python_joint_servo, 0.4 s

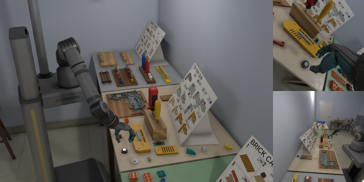R joints 96 56 17 84 37 39 -106, 215 -466 73, 0 1 -100, 98 -17 0, 38, tips 13 14 104, 20 64 105, 5 64 105. Torso joints 584. Base. Camera -127 -1506 901, 32 83 -46, 93 -37 -1
arm.servo_j([1.682, 0.973, 0.298, 1.469, 0.641, 0.679, -1.850])
arm.gripper.move(0.038)
arm.move_thumb(0.013, 0.014, 0.104)
arm.move_index(0.020, 0.064, 0.105)
arm.move_middle(0.005, 0.064, 0.105)
torso.move(0.584)
base.move(0.000, 0.000, 0.000)

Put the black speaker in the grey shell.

arm.servo_j([1.686, 1.035, 0.306, 1.448, 0.646, 0.643, -1.886])
arm.gripper.move(0.040)
arm.move_thumb(0.013, 0.013, 0.104)
arm.move_index(0.020, 0.066, 0.105)
arm.move_middle(0.005, 0.066, 0.105)
